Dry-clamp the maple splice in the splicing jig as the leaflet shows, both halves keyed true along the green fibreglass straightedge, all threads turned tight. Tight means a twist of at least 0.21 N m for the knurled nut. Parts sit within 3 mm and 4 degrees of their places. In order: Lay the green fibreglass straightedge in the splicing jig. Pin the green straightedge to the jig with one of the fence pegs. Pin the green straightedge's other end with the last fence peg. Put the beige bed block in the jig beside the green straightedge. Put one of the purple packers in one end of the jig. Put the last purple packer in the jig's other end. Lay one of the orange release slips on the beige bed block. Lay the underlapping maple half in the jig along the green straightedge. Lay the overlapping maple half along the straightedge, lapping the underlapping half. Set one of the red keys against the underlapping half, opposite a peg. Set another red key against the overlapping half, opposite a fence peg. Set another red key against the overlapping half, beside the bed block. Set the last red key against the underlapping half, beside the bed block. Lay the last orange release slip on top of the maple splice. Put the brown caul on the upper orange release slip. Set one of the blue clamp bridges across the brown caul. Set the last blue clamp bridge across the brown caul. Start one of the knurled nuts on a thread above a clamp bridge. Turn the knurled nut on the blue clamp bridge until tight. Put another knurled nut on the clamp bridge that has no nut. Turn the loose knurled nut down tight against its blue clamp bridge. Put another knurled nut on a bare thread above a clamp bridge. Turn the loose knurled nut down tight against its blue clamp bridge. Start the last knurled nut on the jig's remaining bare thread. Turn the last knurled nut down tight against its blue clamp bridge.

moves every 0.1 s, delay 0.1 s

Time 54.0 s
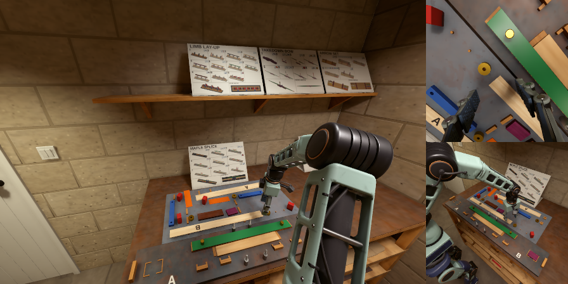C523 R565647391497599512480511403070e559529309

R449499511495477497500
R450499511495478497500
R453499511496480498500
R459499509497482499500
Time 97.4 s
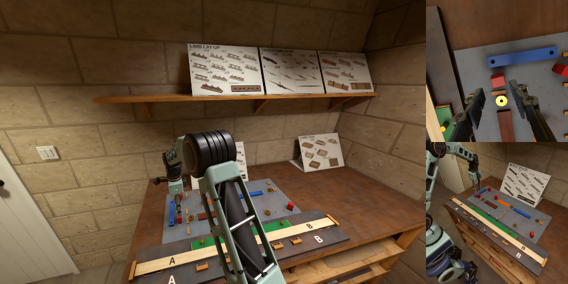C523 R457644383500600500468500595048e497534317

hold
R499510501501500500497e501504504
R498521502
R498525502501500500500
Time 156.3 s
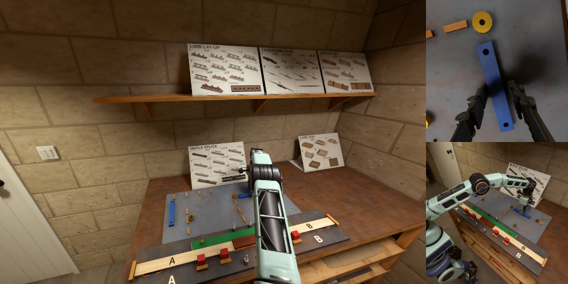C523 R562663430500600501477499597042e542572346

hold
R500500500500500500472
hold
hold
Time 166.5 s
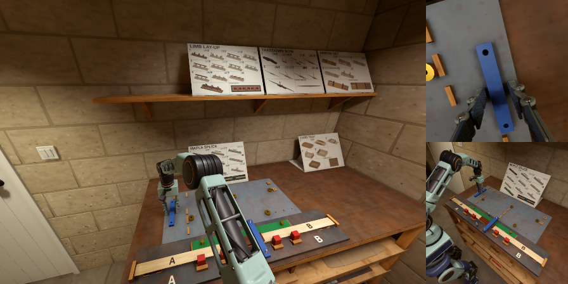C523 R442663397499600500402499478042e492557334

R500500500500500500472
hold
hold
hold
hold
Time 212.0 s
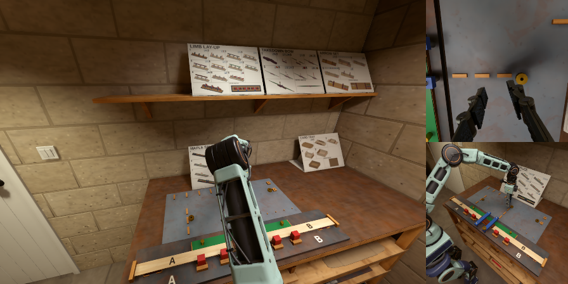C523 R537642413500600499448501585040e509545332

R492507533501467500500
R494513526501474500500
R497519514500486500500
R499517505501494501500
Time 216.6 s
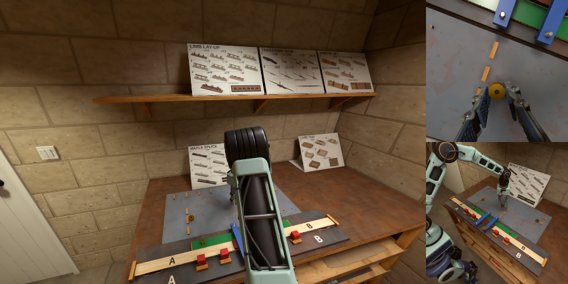C523 R530648399500600501440500420029e518534324

R497494476500463500500
R496494477500463500500
R496494477500463500500
R497494476499462500500
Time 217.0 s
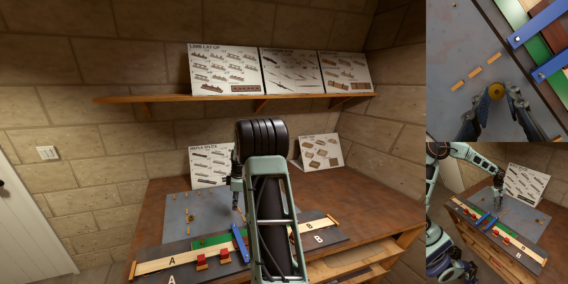C523 R528645389500600501492501400029e522527316

R497494476499463500500
R497494476500463500500
R496494476500462500500
R496494477500463500500
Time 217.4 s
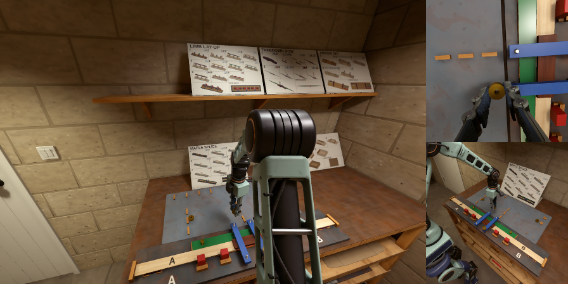C523 R527642378500600501548501412027e526521308

R497494478499466500500
R498496480499469500500
R498504486499478500500
R498510492500486500500e498500500
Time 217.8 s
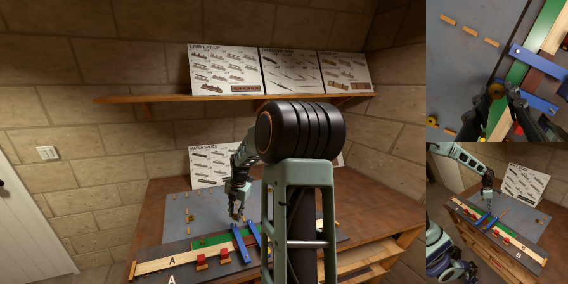C523 R526641369500600501584501445027e529517300

R499508497500494500500
hold
hold
hold
R500506501
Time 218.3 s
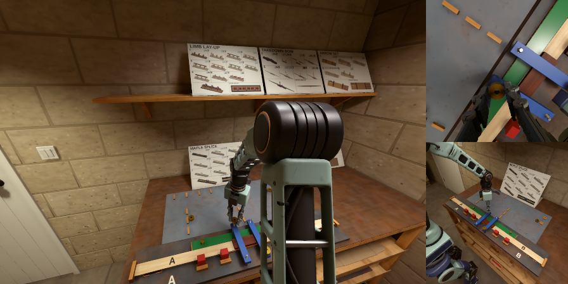C523 R525643368500600501588501452027e528517300

R499513501501500499500
R499514501
R500511500
hold
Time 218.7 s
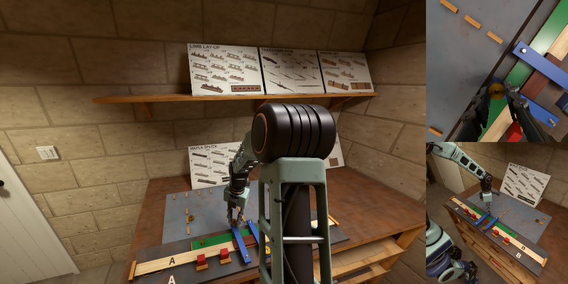C523 R525648368501600502588500452027e528518302

R500503500
hold
hold
R500503500500500500513
hold
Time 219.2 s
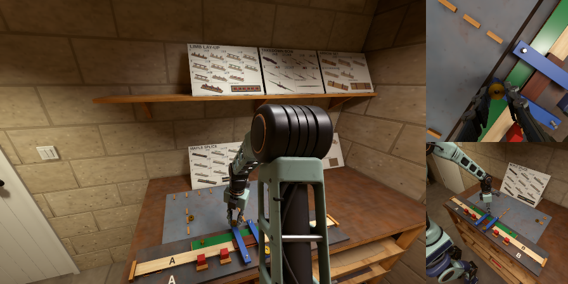C523 R525649368500600502588500452027e528519303

hold
hold
R500498500500503500500
R500495500500507501500
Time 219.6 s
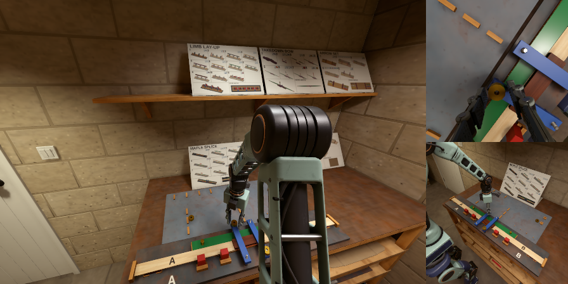C523 R525649368500600502588500452040e528519304

R500496500499509501500
R501499500499509500500
R500502500499507500500
hold
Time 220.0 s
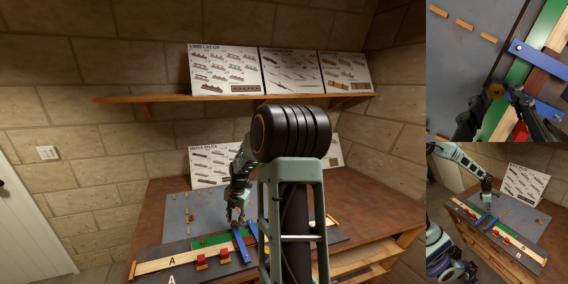C523 R525648368500600501581500441040e528519303

hold
hold
R500500500500508500476
R500500500500518499500
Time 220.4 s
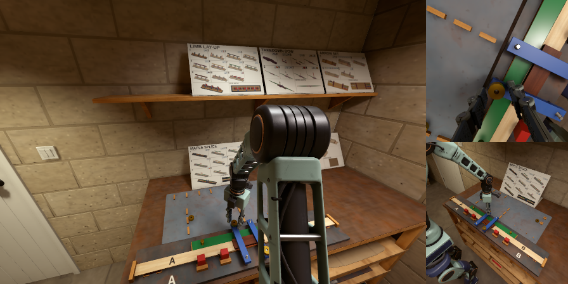C523 R525649368500600500579500439040e528519304

R500500500500532499500
R500501500500545500500
R501501500500552500500
R501501500500553500500
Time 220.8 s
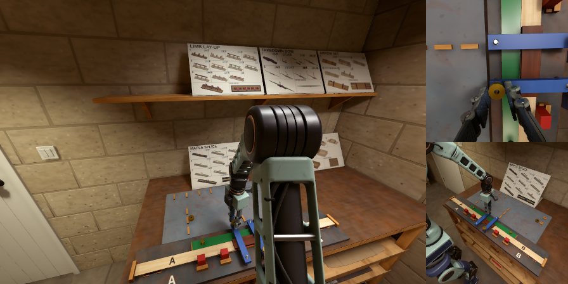C523 R525649368500600500536500407029e525519304

R501501500500553500500
R501501499500552499500
R501501499500551499500
R501501499500552499500e485502501
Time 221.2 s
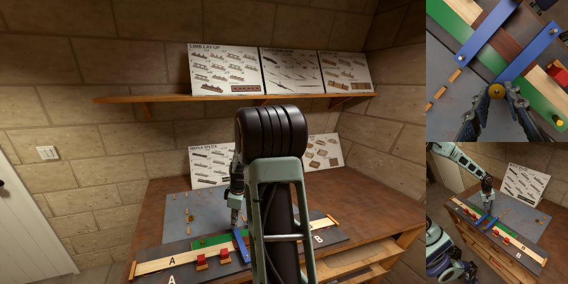C523 R525649368500600500459500409029e520519304

R501501499500553499500
R501501499500552499500
R501501499500551499500
R501501499499552499500
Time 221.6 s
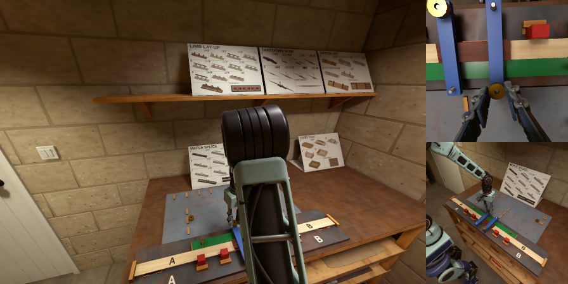C523 R525649369500600500406500466029e515520304

R500501498499552499500
R500501498500553499500
R500501498500552499500e482505500
R500501499499551499500
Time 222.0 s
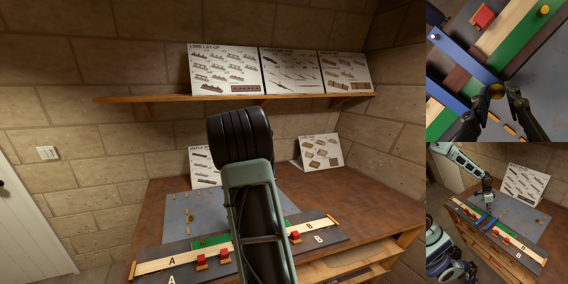C523 R525649368500600501410499543029e510521304

R500501499499552499500
R500501499499553499500
R500501499499552499500
R500501499500552499500
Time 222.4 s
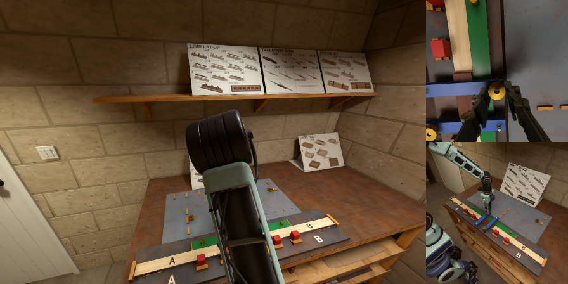C523 R525649368500600500467500594029e502523304

R500501499500552500500
R500501499499552500500e477510503
R500501500499553499500
R500501500499552499500
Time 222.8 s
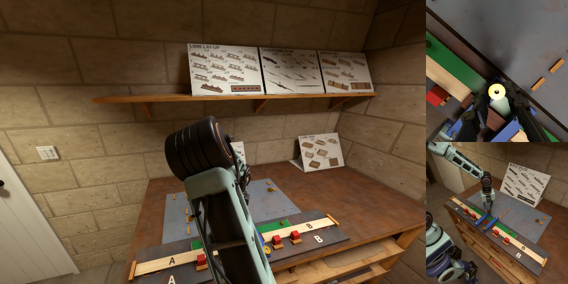C523 R525649368499600500544500590029e494526305

R500501500500551500500
R500501500500551500500
R500500500500553499500
R500500500500549499500
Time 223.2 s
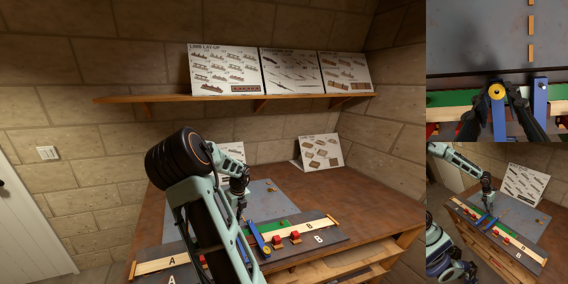C523 R525649368500600500595500532029e485531306

R501500501500530500500
hold
hold
hold
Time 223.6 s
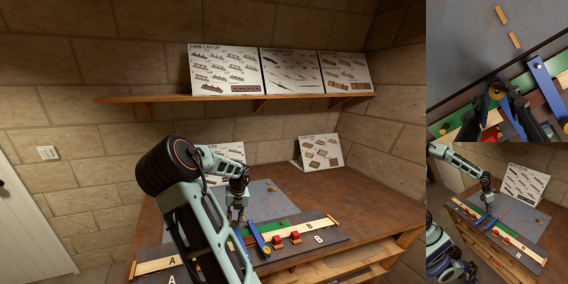C523 R525649368499600500600501496029e480535306

R501500501500492500510
R501500501500482500507
R501500500500467500500
R500500499500454500500e515489498
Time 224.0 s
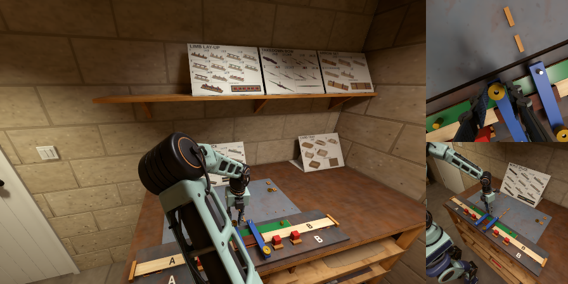C523 R525649368500600500599500514036e482534306

R500500500500448500500
R499500500500446500500
R500500500500447500500
R500500500500447500500
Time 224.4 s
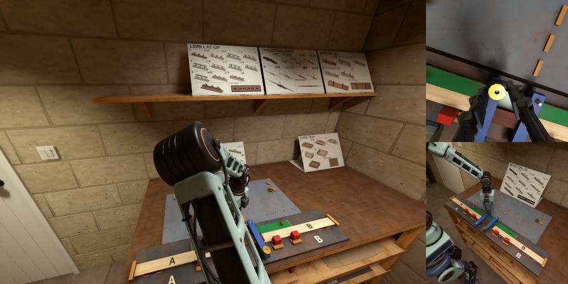C523 R525649368500600500560500580036e489529305

R500500500500448500500
R500500500500447501500
R500500500500447501500
R500500500500448500500
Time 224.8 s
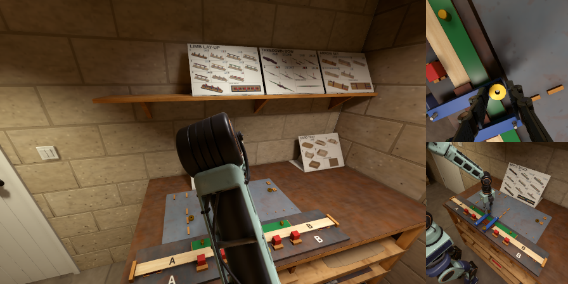C523 R525649368500600500484500599036e499524305

R500500500500448500500
R499500500499447500500
R500500500499447500500e512497500
R500500500500448501500
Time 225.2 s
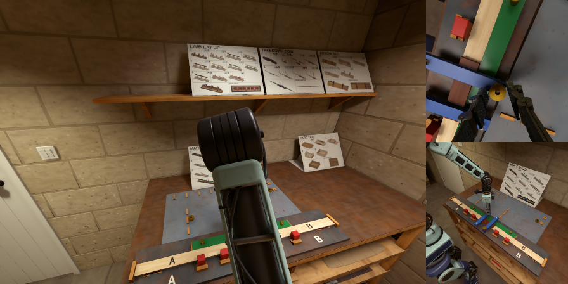C523 R525649368501600500418501557036e506522304

R500500500500448501500
R501500500500447500500
R500499500500448500500
R499500500500447501500
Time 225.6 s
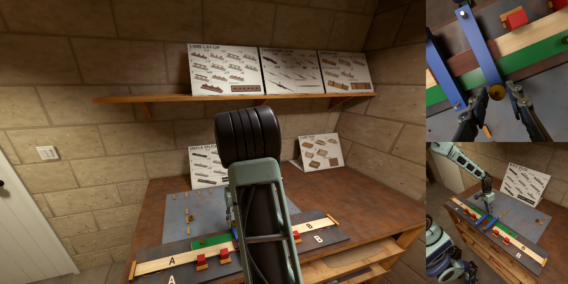C523 R525649368500600500402500481036e512520304

R500500500500448501500
R500500500500447500500
R500500500500447500500e508500500
R500500500500448500500
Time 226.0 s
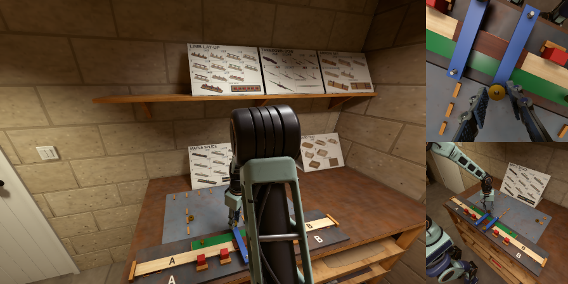C523 R525649368500600500445500416036e518519304

R500500500500448500500
R500500500499447500500
R500500500499447500500
R500500500500451501500
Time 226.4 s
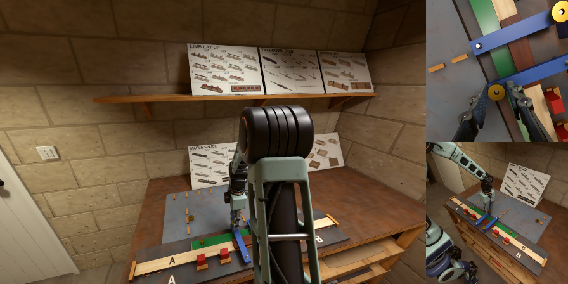C523 R525649368501600500522500402036e522519304

R500500500500469501500
hold
hold
hold
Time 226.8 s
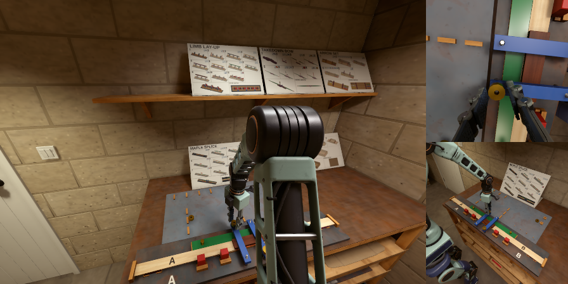C523 R525649368500600500556500417036e526519304

R500500500500508500480
R500500500500518500500
R500500500500533500500
R500500499500546499500
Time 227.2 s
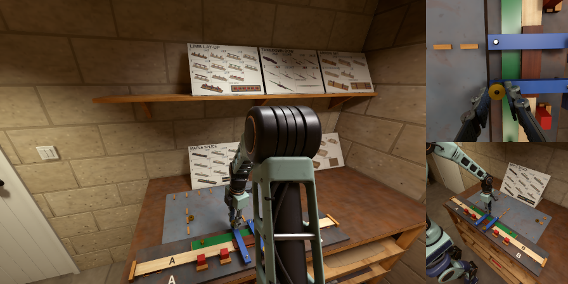C523 R525649368500600500539500408029e525519304

R500500499500551499500
R500500499500552499500
R501500499500552500500
R501500499500552500500e485501501
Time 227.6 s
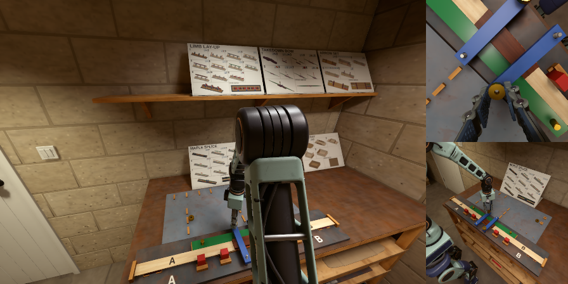C523 R525649368500600500464500407027e521519304

R501500499500551499500
R501500499500552499500
R501500499500552500500
R501500499500553500500
